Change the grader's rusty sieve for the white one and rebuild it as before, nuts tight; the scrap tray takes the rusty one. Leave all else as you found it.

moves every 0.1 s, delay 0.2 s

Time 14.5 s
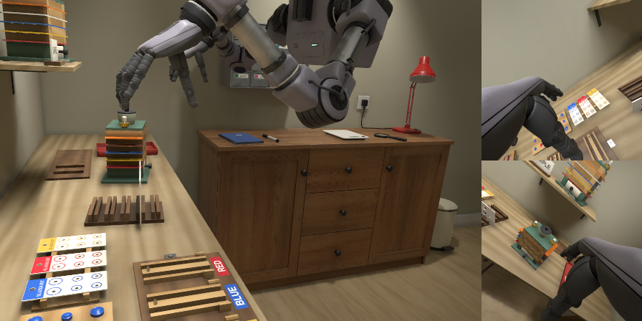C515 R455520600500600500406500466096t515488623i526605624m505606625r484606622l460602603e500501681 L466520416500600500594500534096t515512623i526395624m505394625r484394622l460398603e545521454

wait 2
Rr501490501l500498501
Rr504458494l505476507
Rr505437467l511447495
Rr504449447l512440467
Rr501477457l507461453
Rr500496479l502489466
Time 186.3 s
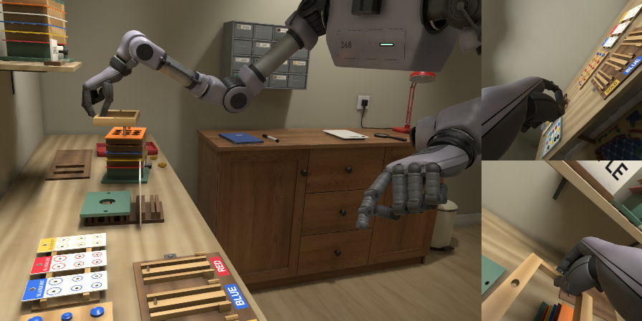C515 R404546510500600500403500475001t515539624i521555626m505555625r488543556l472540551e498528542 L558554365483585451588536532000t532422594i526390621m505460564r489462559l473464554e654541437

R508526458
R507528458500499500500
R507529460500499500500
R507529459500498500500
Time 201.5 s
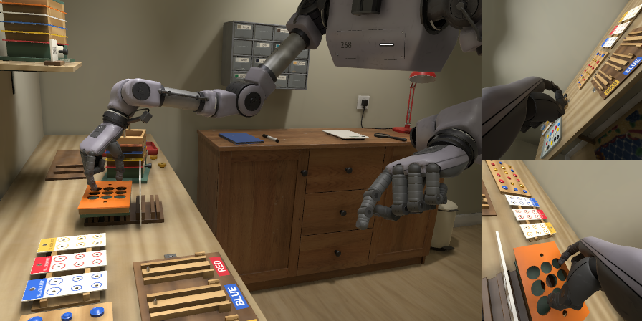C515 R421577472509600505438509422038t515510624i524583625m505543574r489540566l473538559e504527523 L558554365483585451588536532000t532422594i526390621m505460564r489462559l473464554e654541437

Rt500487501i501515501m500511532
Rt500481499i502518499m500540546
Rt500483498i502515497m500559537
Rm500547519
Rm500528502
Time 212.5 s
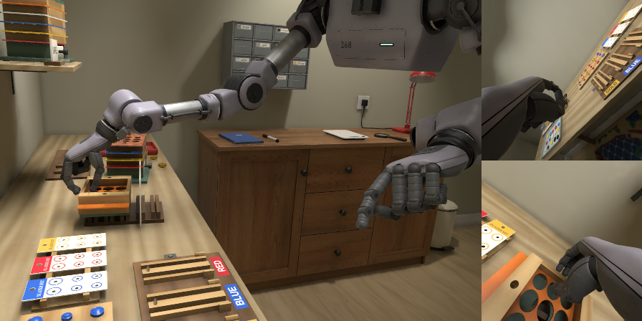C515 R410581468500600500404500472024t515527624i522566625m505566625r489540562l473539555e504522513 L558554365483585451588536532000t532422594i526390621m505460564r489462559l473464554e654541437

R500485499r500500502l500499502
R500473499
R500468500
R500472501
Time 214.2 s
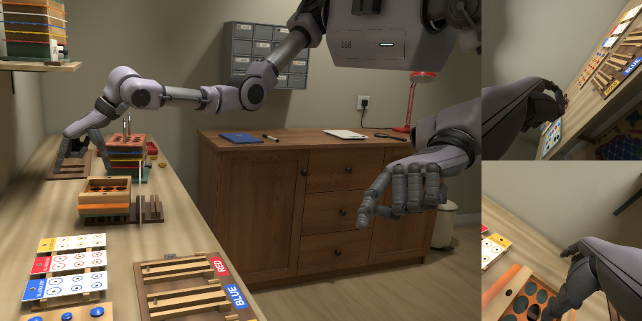C515 R410567468500600500404500472071t515488623i526605625m505543578r489540566l473538559e505522513 L558554365483585451588536532000t532422594i526390621m505460564r489462559l473464554e654541437

R502497509500499501500t501508502i500497501
R505491525500497501500t500512501i499493501
R507487539500494500500t500514501i499491501
R508484546500493500500t500511500i499490500
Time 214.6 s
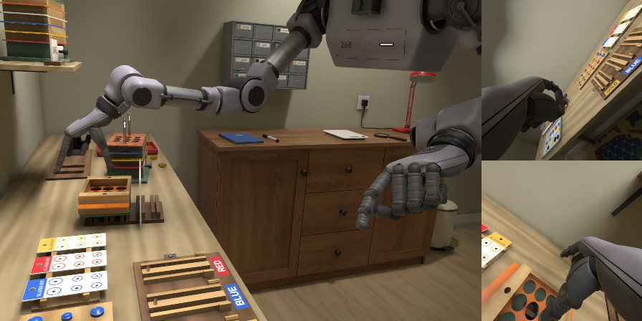C515 R411565474499600500405499469060t515497625i525599626m505544574r489540566l473538559e506526517 L558554365483585451588536532000t532422594i526390621m505460564r489462559l473464554e654541437

R508483548500493500500t500504500i499490500
R509484549500493500500t500503500i500496500
R508484550500492500500i500496500
R505487550500492499500t500509500i500495500m500500499r500500499
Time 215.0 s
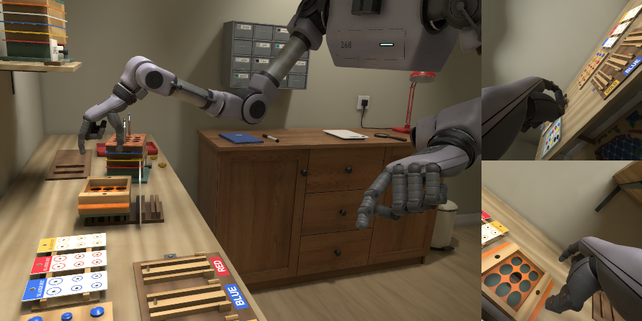C515 R415558493498600499408498460048t515504624i524589626m505544574r489540566l473538559e508535535 L558554365483586451588536532000t532422594i526390621m505460564r489462559l473464554e654541437

R502489551499492499500t500501500i500501500m500499500r500499500
R500492553499492500500t500502500i500498500r500499500
R498495552500492500500t500496500i500501500
R496498551500491500500
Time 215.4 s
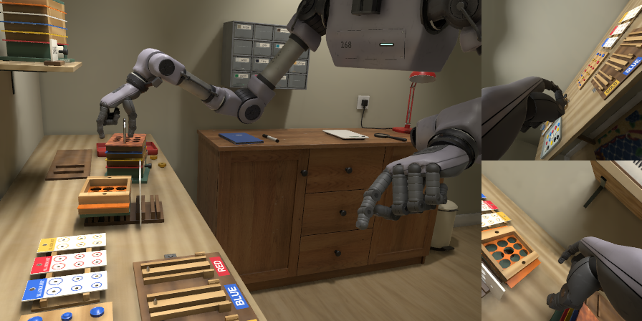C515 R417554515498600499414497449043t515508624i524588626m505543574r489540566l473538559e506535562 L558554365483586451588536532000t532422594i526390621m505460564r489462559l473464554e654541437

R492500551500491500500r500501500
R489504551500491500500
R487507550499491500500m500501500
R486509548499491500500
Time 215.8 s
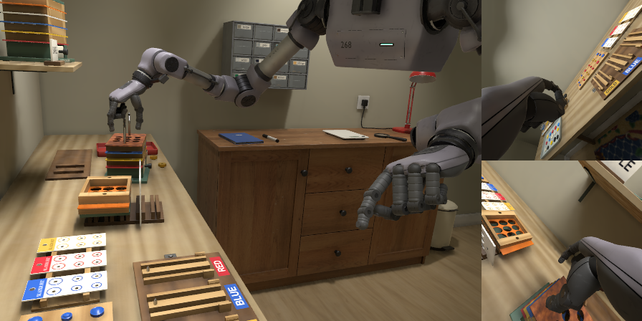C515 R415554537498600499422498438045t515505625i524587626m505543574r489540566l473538559e504523591 L558554365483586451588536532000t532422594i526390621m505460564r489462559l473464554e654541437

R487511543499492500500
R490516533499494500500
R494515520500497500500
R498508508500499500500
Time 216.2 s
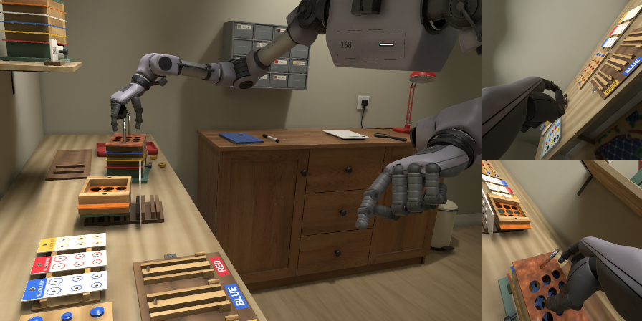C515 R410559555498600498430497429046t515505625i524587626m505544574r489540566l473538559e503512602 L558554365483586451588536532000t532422594i526390621m505460564r489462559l473464554e654541437

hold
hold
hold
hold
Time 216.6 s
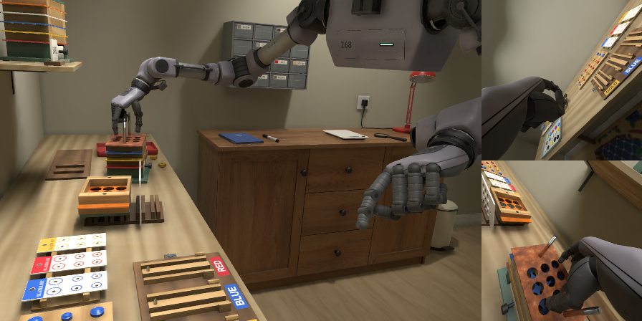C515 R409561557498600498430497428046t515505625i524587626m505544574r489540566l473538559e503512602 L558554365483585451588536532000t532422594i526390621m505460564r489462559l473464554e654541437

hold
R501500499
hold
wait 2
R499508500t500502500i500498500
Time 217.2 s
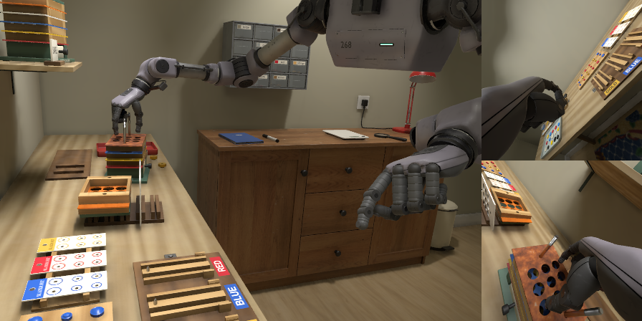C515 R410561557498600498430497428046t515505625i524587626m505544574r489540566l473538559e503512603 L558554365483585451588536532000t532422594i526390621m505460564r489462559l473464554e654541437

R498516500t500501500i500499500
R499518499t500507500i499493500m500500498r500500498l500500499
R500515500501500500500t500501500i500499500m500499500r500499500l500500501
R500510501t500504500i500497500l500500501
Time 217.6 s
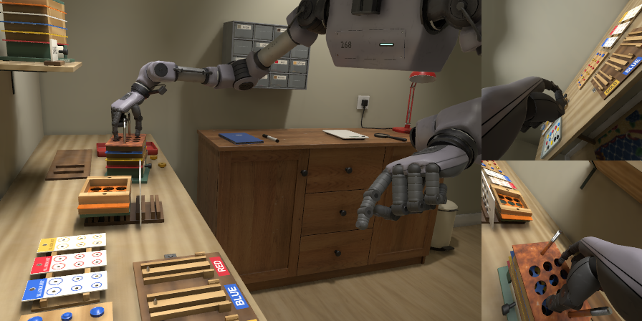C515 R409567557498600498430497428041t515508624i524583626m505544573r489540565l473538559e503515600 L558554365483585451588536532000t532422594i526390621m505460564r489462559l473464554e654541437

R500505500t501499500m500500501r500500501
Rt501506500i500492499m500500499r500501499l500500499
Rt501512499i499487498m500500497r500500497l500500497
Rt501516499i499484498r500500497
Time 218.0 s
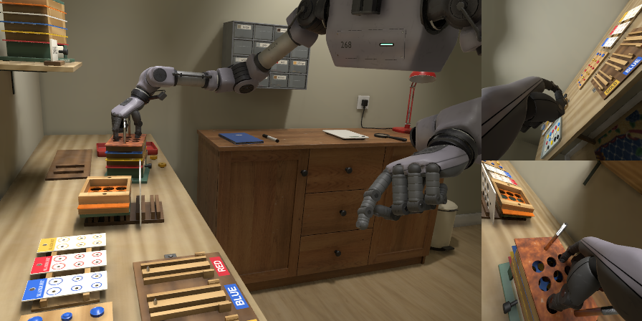C515 R409569557498600498430497428037t515510624i524580626m505543574r489540565l473538559e504517598 L558554365483585451588536532000t532422594i526390621m505460564r489462559l473464554e654541437

Rm500500497r500500497l500500497
R499499500t502518498i499483497m500500497r500500497l500500498
Rm500500497r500500497l500500498
Rm500500497r500500497l500500498
Rm500500497r500501497l500500498
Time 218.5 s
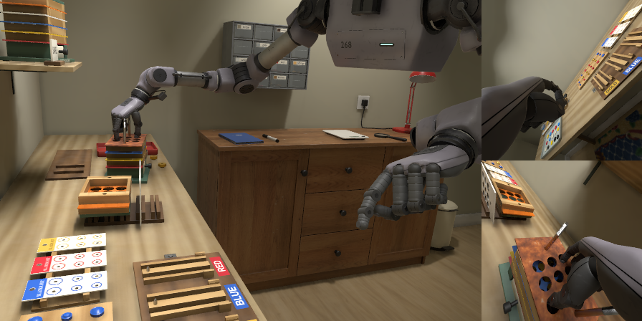C515 R409569557498600498430498428033t514512624i523578625m505543570r489540561l473538556e504517598 L558554365483585451588536532000t532422594i526390621m505460564r489462559l473464554e654541437

R498498500
R498497500t503517498m500500497r500501498l500501498
hold
hold
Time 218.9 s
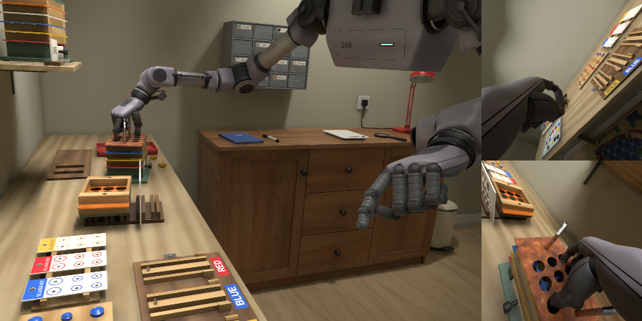C515 R409569557498600498430498428033t513513624i523577625m505543566r488541558l473538554e503517598 L558554365483585451588536532000t532422594i526390621m505460564r489462559l473464554e654541437

Rm500501498r500501499l500501499
hold
R499492501
R499481500
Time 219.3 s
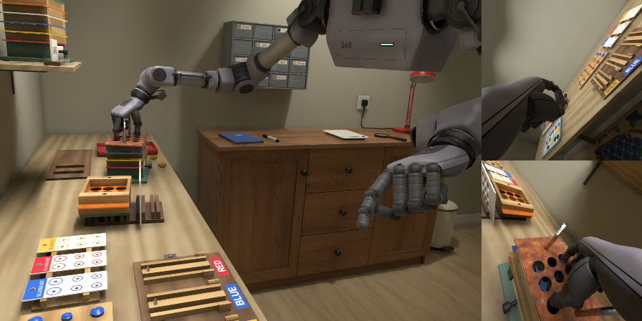C515 R409569557498600498431497428033t514512624i523577625m505544563r488542556l472539552e503517598 L558554365483585451588536532000t532422594i526390621m505460564r489462559l473464554e654541437

R499474500
R498470500
R499470500
R499469500
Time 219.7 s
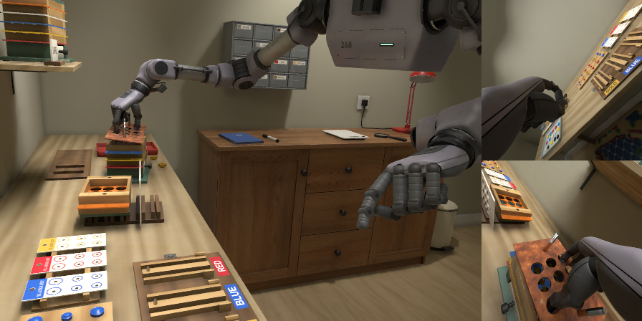C515 R409560557498600499431498428034t513512624i523577625m505544563r488542556l472539552e503512602 L558554365483585451588536532000t532422594i526390621m505460564r489462559l473464554e654541437

R499471500
R499472500
R496471505499502500500
R492472515499505498500
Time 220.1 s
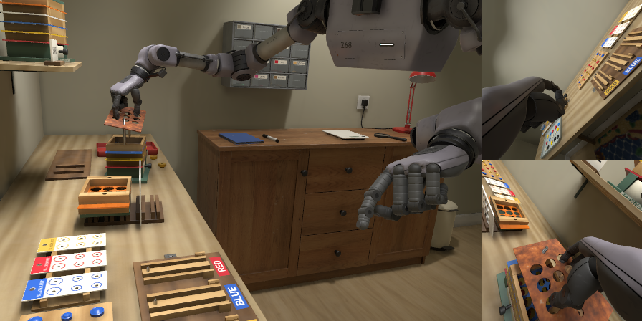C515 R409548557498600499431498428033t513513624i523577625m505544563r488542556l472539552e501504607 L558554365483585451588536532000t532422594i526390621m505460564r489462559l473464554e654541437

R488481523498510497500
R485493530498515497500
R484502533498517497500
R483503533499517498500
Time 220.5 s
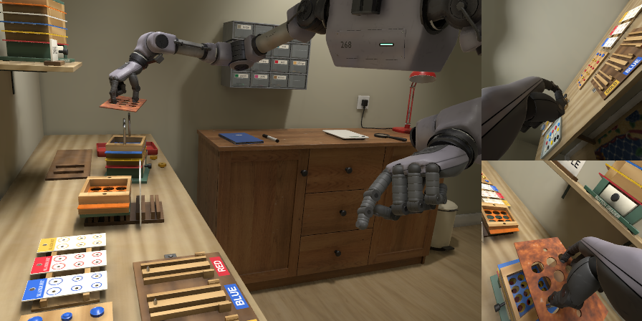C515 R405541566501600496421498438033t514513624i523577625m505544563r488542556l472539552e500496610 L558554365483585451588536532000t532422594i526390621m505460564r489462559l473464554e654541437

R483503533499518500500
R484504532500518500500
R486506532501518501500
R487508531501518502500
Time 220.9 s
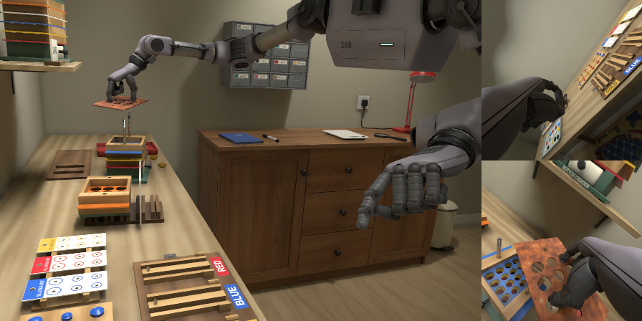C515 R398543581502600494408499461033t514513624i523577625m505544563r488542556l472539552e500495610 L558554365483585451588536532000t532422594i526390621m505460564r489462559l473464554e654541437

R490512532502517502500
R493517534503517502500
R497522534504517502500
R501527534504517502500
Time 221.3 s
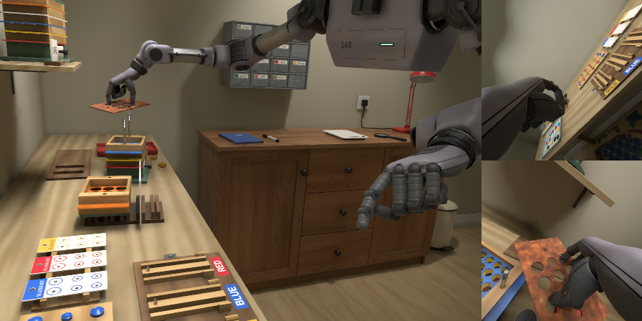C515 R394549597498600497401497490033t514513624i523577625m505544563r488542556l472539552e501498610 L558554365483585451588536532000t532422594i526390621m505460564r489462559l473464554e654541437

R506532535503518502500
R510534534503517501500
R514535534502517500500
R517534533500518500500
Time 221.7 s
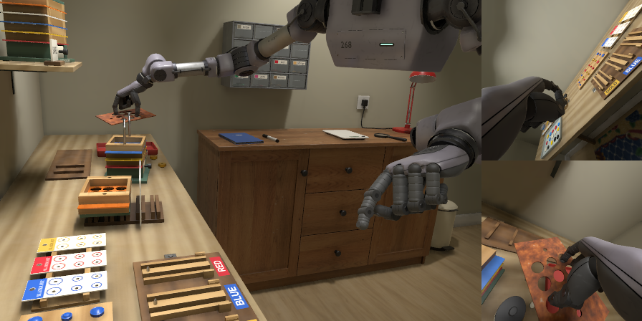C515 R397562610496600502401496513033t514513624i523577625m505544563r488542556l472539552e504504610 L558554365483585451588536532000t532422594i526390621m505460564r489462559l473464554e654541437

R519532533500518500500
R520529533500518499500
R519526531499516500500
R518521527499514500500
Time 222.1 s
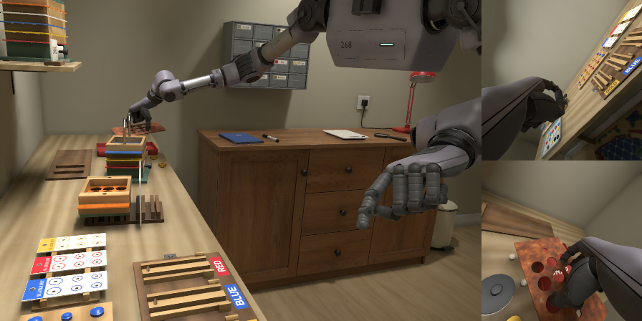C515 R407578626498600502409497542033t514513624i523577625m505544563r488542556l472539552e509509610 L558554365483585451588536532000t532422594i526390621m505460564r489462559l473464554e654541437

R513513518500510500500
R505505508
R499499502500501500500
hold
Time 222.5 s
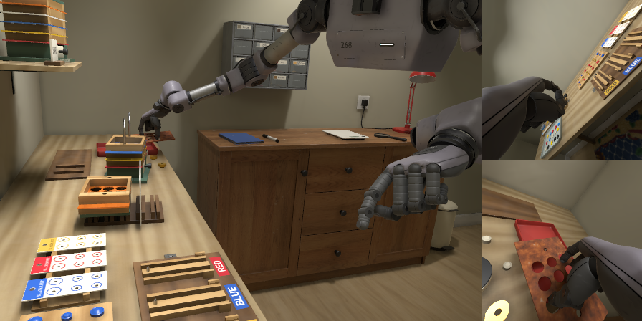C515 R411583632498600502415497552033t514513624i523577625m505544563r488542556l472539552e512511611 L558554365483585451588536532000t532422594i526390621m505460564r489462559l473464554e654541437

hold
R500499500 B503497500
B512488500
B523477500
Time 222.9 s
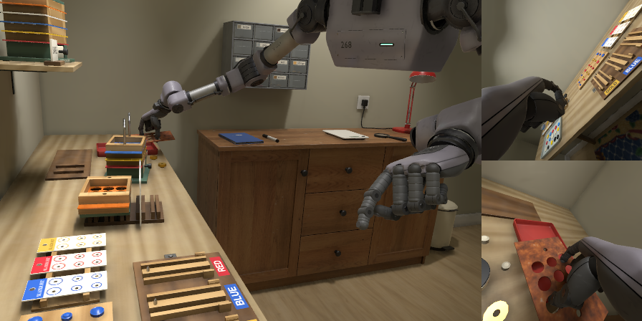C515 R411584632498600502415497552033t514513624i523577625m505544563r488542556l472539552e511511611 L558554365483585451588536532000t532422594i526390621m505460564r489462559l473464554e654541437

B531469499
B534467499
B531470499
B522479500
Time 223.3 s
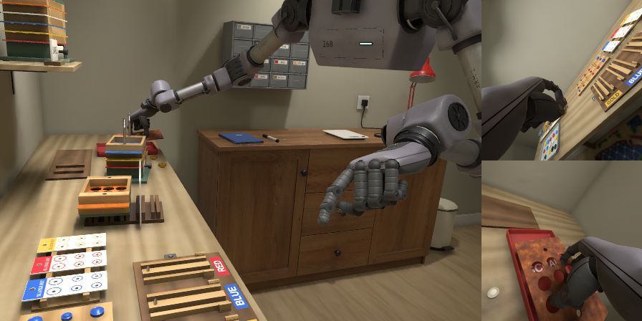C515 R394583635498600502415497552033t514513624i523577625m505544563r488542556l472539552e495511614 L540554368483585451588536532000t532422594i526390621m505460564r489462559l473464554e637541440

R502500500 B510490500
hold
hold
hold
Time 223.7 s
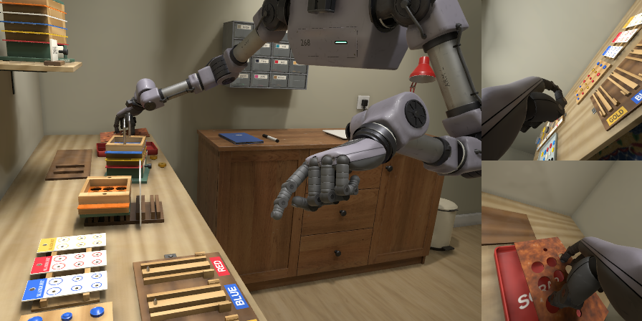C515 R385583636498600502415497552033t514513624i523577625m505544563r488542556l472539552e486511615 L532554369483585451588536532000t532422594i526390621m505460564r489462559l473464554e628541441

hold
hold
hold
hold
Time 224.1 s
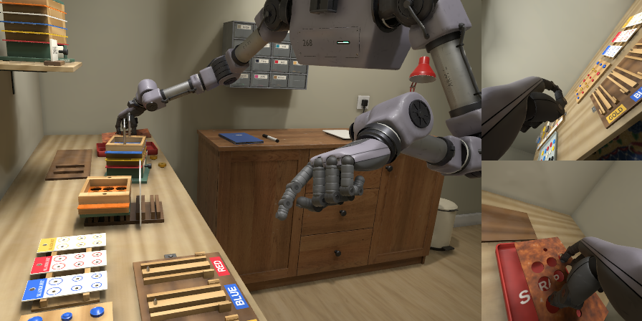C515 R386583636498600502415497552033t514513624i523577625m505544563r488542556l472539552e487511615 L532554369483585451588536532000t532422594i526390621m505460564r489462559l473464554e629541441

hold
R499508499
R499517497
R499514496
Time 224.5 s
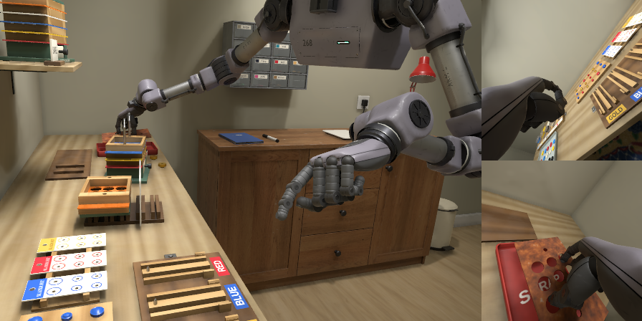C515 R386584637498600502415497552033t514513624i523577625m505544563r488542556l472539552e486512614 L532554369483585451588536532000t532422594i526390621m505460564r489462559l473464554e629541441

R499504499
hold
hold
hold
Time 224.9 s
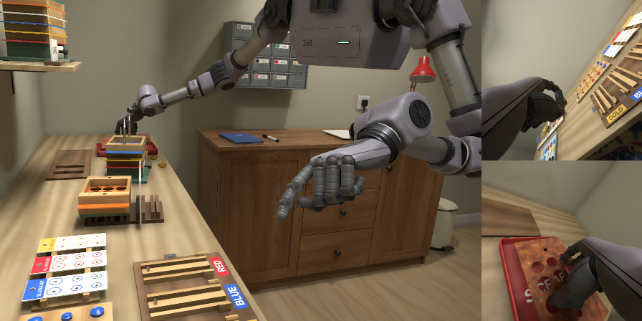C515 R386588636498600502415497552033t514513624i523577625m505544563r488542556l472539552e485515610 L532554369483585451588536532000t532422594i526390621m505460564r489462559l473464554e629541441

hold
R500499500
hold
hold
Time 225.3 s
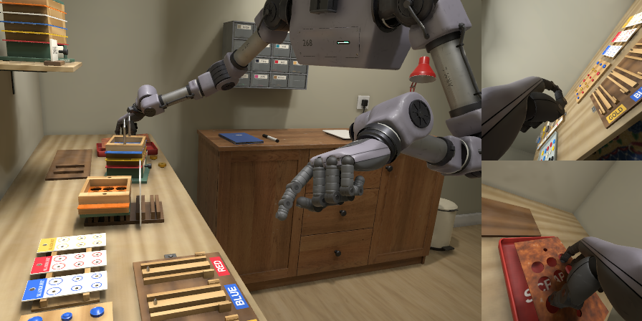C515 R386589635498600502415497552033t514513624i523577625m505544563r488542556l472539552e486516610 L532554369483585451588536532000t532422594i526390621m505460564r489462559l473464554e629541441

hold
R500508501
R500518502499501500500
R500517500
R499511499t503513499i499489499r500501500l500501499
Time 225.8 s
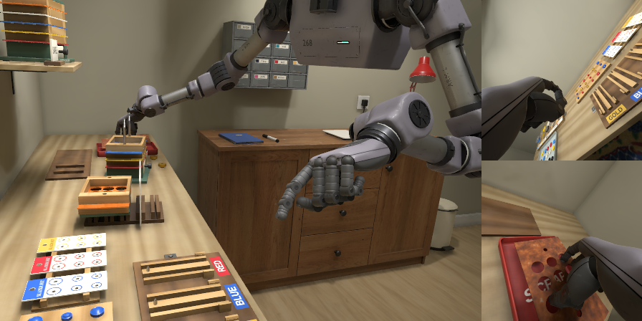C515 R386592636498600501415497552033t514513624i523577625m505544563r488542556l472539552e484518606 L532554369483585451588536532000t532422594i526390621m505460564r489462559l473464554e629541441

R499505501t501504500i500496500r500501500l500501500
Rt500499500i500501500r500499500l500499500
Rr500499500l500499501
hold
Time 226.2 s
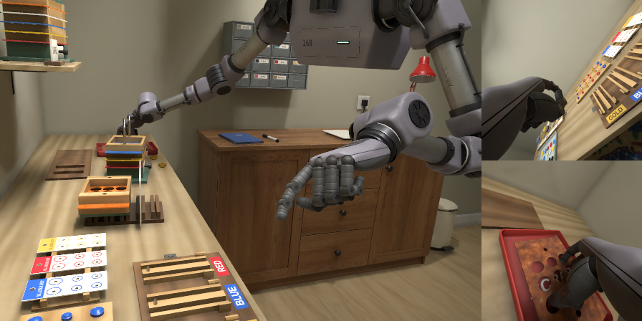C515 R386595636498600501415498553034t515512624i523578626m505544563r488543556l472540551e483519603 L532554369483585451588536532000t532422594i526390621m505460564r489462559l473464554e629541441

Rt500499500i500499500
Rt500497500i500501500
Rt500494500i500504500m500499503r500499503l500499502
Rm500500506r500499505l500499504
